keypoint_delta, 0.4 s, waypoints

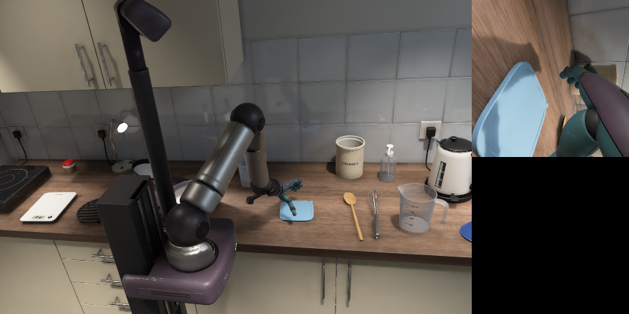R 148 947 1315, 64 76 -9, 18 -3 98, 96, tips 15 -35 107, 21 129 108, 4 129 108, -13 129 106, -30 123 85. Camera 989, -5 48 88, 99 10 0

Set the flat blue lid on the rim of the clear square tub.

R499533500499501501499502501t500500501i500498501m501500501r500499501l500501500
